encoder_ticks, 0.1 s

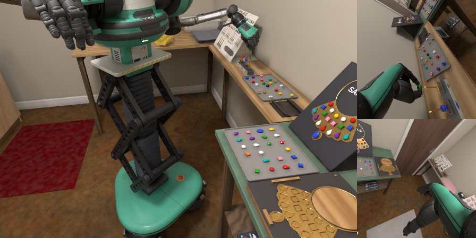R joints 63 114 -31 127 105 -73 24, 342 -377 1241, 0 0 -100, 100 0 0, 96, tips 15 -12 123, 21 106 124, 4 106 125, -13 107 122, -28 104 102. L joints -46 25 70 107 85 -67 -82, 187 629 940, 21 37 -90, -90 43 -4, 4, tips 13 -32 125, 16 -60 126, 6 -44 69, -10 -41 62, -21 -40 56. Torso joints 332. Base. Camera 780 -553 1334, -59 59 -55, 73 69 -4
2764,3347,1696,3496,3243,1221,2319,96,15,-12,123,21,106,124,4,106,125,-13,107,122,-28,104,102,1530,2331,2839,3265,3019,1291,1113,4,13,-32,125,16,-60,126,6,-44,69,-10,-41,62,-21,-40,56,332,0,0,2048

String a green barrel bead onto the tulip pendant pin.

2764,3347,1697,3496,3243,1221,2319,96,15,-12,123,21,106,124,4,106,125,-13,107,122,-28,104,102,1530,2331,2839,3265,3018,1291,1113,0,14,-36,124,16,-57,126,6,-43,69,-10,-41,61,-21,-40,56,332,0,0,2048
